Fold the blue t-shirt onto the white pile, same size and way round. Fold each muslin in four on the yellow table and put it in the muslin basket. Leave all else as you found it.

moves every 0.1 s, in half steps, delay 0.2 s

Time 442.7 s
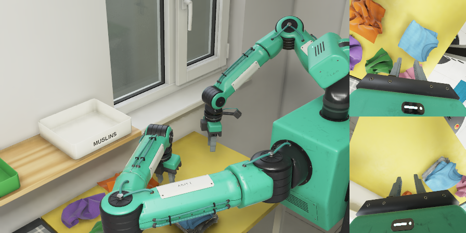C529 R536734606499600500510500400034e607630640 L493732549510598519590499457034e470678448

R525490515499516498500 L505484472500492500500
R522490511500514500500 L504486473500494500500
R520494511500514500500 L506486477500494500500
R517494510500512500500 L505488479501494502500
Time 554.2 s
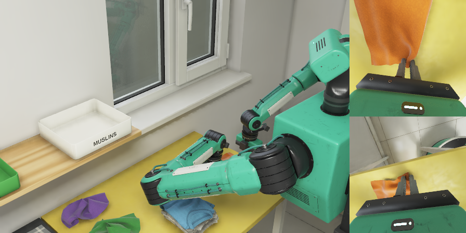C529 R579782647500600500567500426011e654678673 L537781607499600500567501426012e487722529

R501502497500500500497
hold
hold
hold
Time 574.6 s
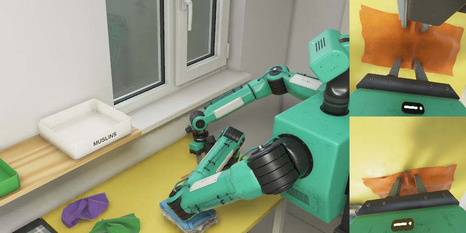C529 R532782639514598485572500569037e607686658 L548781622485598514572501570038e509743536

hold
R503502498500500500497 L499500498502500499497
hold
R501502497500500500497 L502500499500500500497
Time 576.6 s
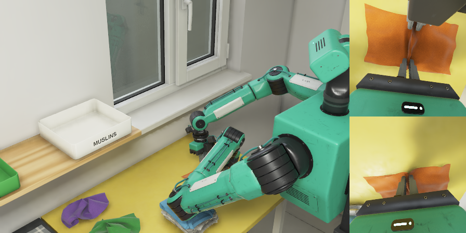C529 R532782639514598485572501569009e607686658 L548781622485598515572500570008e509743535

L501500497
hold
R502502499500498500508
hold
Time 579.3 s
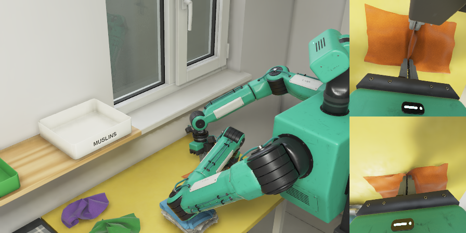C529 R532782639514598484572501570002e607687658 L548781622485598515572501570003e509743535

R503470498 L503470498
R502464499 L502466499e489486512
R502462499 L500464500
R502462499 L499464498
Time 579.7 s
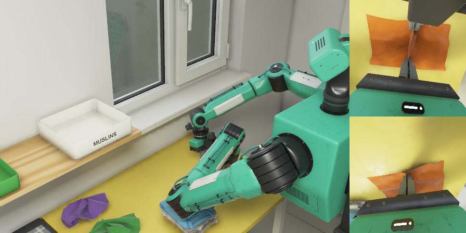C529 R532777639514598485571501570002e608683658 L548776622485598515572500570003e508742536

R502462499 L500462500
R501466497e497478499 L502466499
R502468499e497482499 L503470498
R502474499e499488498 L501474497e491484508
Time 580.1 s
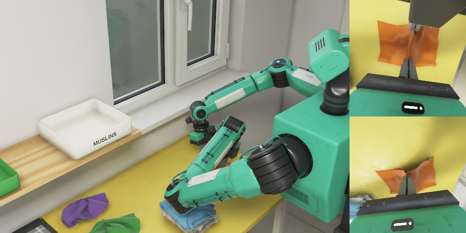C529 R532769639514598484572501570002e609679660 L548768622485598515572500570003e507739539

R502482499e499494498 L499480498e487482509
Le492488506
R501494497
L502498499
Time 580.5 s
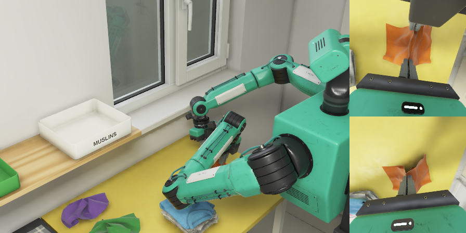C529 R532764639514598484572501570002e610675660 L548764622485598515572500570003e505736541

hold
R502498499
R503494501 L502494499e493490505
R503488501 L502488499e488482508
R503480501 L503482501e488478511
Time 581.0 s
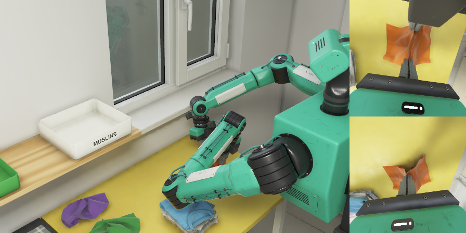C529 R532764639514598484572501570002e610675660 L548764622485598515572500570003e505735541

R504476502 L504476502e487474513
R504474502 L506472501e484464516
R506472501 L506472501e480456516
R506468501 L504470502e478452517
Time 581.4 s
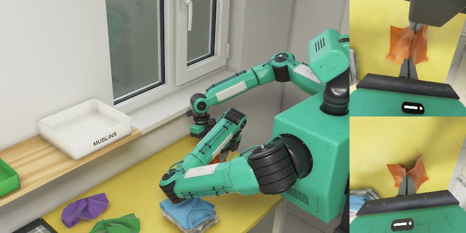C529 R533761639514598485572501570002e611673661 L548760622485598515572500570003e502730543

R506468501 L504470502e481452518
R505470504 L504470502e482452517
R505470504 L504470502e484450516
R504474502 L504472502e487458513
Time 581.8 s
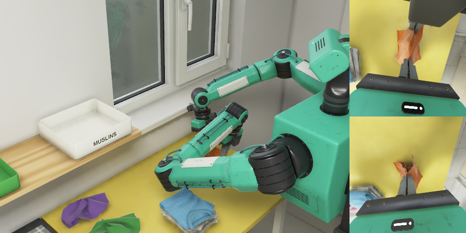C529 R534755640514598484571501570002e613669662 L549754623485598515572500570003e498720547

R506476501 L504476502e491466511
R504480499 L503480501e494474509
R502484499 L502484499e495476506
R502492499502500499500 L502492499e494484502
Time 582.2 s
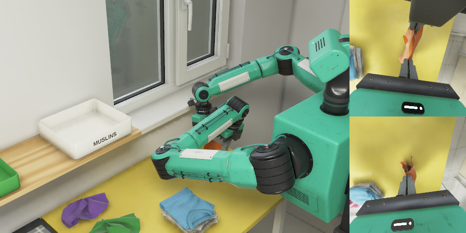C529 R535749641514598484572501570002e615666662 L550748624485598515572500570003e495711550

R502496499
hold
hold
hold
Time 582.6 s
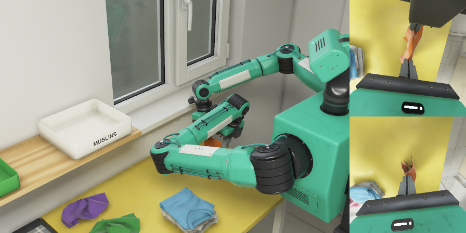C529 R535747641515598485572500570002e615665662 L550746624485598515572500570003e494707551

hold
hold
hold
hold
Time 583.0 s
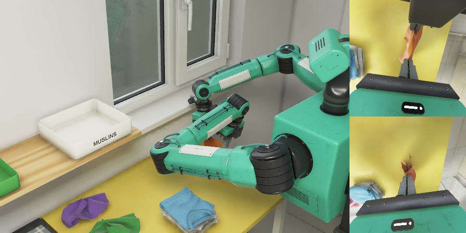C529 R535747641515598485572500570002e615665662 L550746624485598515572500570003e494707551

hold
hold
hold
hold
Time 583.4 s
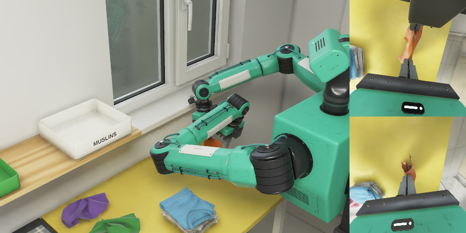C529 R535747641515598485572500570002e615665662 L550746624485598515572500570003e494707551

hold
hold
R503500501498500501500 L503500501
R505504504 L506504501498500501500
R508508504498500504500 L508508504497500502500
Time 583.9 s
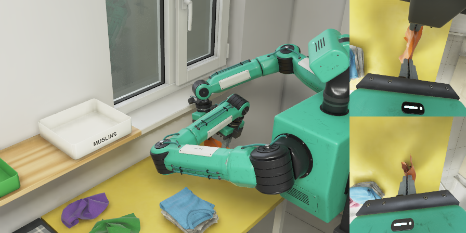C529 R535747641515598485572500570002e615665662 L550746624485598515572500570003e494707551

R509508506498500504500 L509508506498500504500
R510508508496500505500 L512510506496500505500
R510510508496500505500 L512512506496500505500
R511514509495500503500 L513512508496500505500
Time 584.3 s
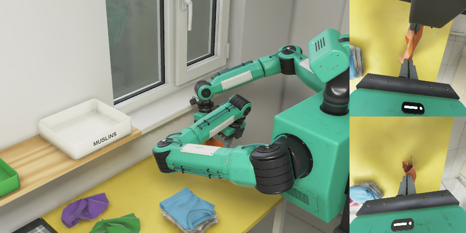C529 R536749643512598483572503570002e617666664 L552748626483598513572503570003e496708553

R512516511497500502500 L513514508
R512516511498500504500 L513516508497500502500
R512516511496500505500 L513518508496500505500
R513518513496500505500 L514518510496500505500
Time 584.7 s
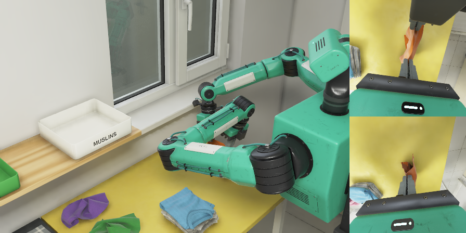C529 R539753645510597480571507570002e621669665 L555752628480598510572507569003e500708557

R513520513496500505500 L515520511496500505500
R513520513496500505500 L515520511496500505500
R513520513496500505500 L518520512496500505500
R516520513496500505500e516516506 L516520513496500505500
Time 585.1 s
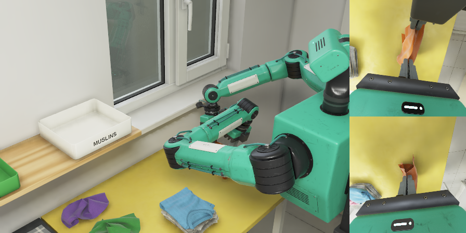C529 R542757649506597477571512569002e626673667 L558757631477597506571513569003e505709561

R516520513495500506500e513514505 L516520513496500505500
R515522514495500506500 L515520511495500503500
R515522514496500505500 L515520511495500503500
R516520513496500505500 L516522513496500505500e532500519
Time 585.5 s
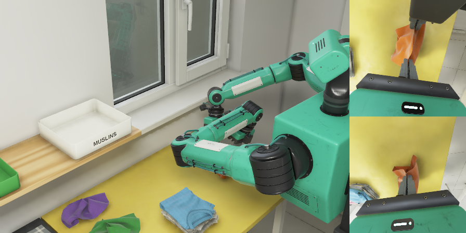C529 R545762652502596473570518569002e631676669 L561762634473596503571518569003e511711565

R516520513496500505500 L518522512496500505500e532498519
R516520513496500505500 L518520512496500505500
R515520511495500503500 L515520511496500505500
R515518514496500505500 L513518513496500505500
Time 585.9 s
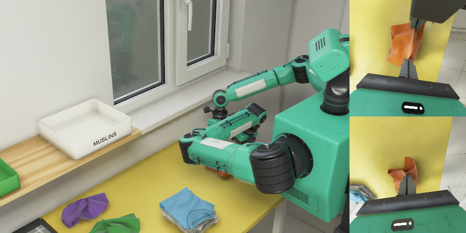C529 R549767655499595470570523568002e635679670 L565767638470595499570523568003e518711569

R515518514496500505500 L515518514496500505500
R515518511496500505500 L515518511
R512516511496500505500 L514516510497500502500
R511516509 L513514508495500503500
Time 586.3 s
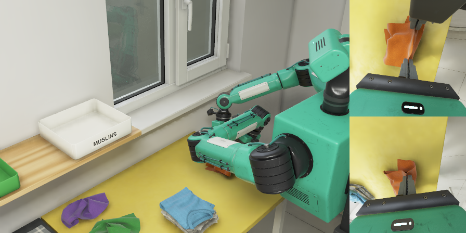C529 R552772659496594466569527567002e640683671 L568772641466594496569528567003e525712573

R511514509497500502500 L511514509498500504500
R511512509496500505500 L511512509498500504500
R511512509 L510510508
R510510508497500502500 L512510506499500503500
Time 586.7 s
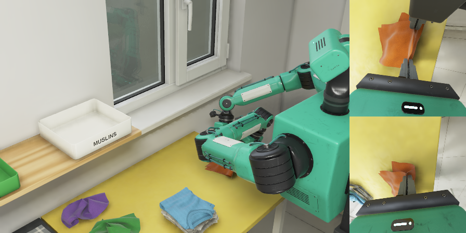C529 R555776662493593464568531566002e643687671 L571776644464593494568531566003e532713576

R508508504 L508508504498500504500
R505506504499500503500 L507506503
R505504504499500503500 L505504504
L503502501500502500500
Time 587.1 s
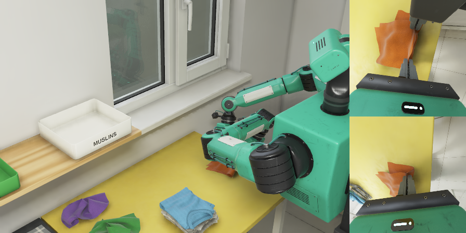C529 R557779663492592462567533566002e646689671 L573778646461592492567534566003e537713577

R502500499
L501498497500500500500
hold
R499496498
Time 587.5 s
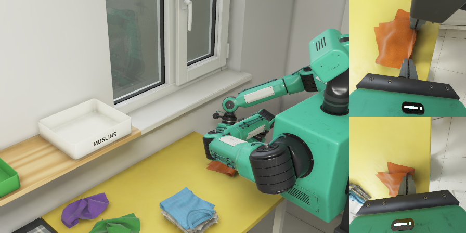C529 R558779664491592461567534566002e647690671 L573779646461592492567535565003e539714578

R499492498 L499492496502500499500
R498486497502500499500 L499486496
R498480497503500498500e491484501 L498480497502500496500
R498476494505500497500 L498476494502500496500
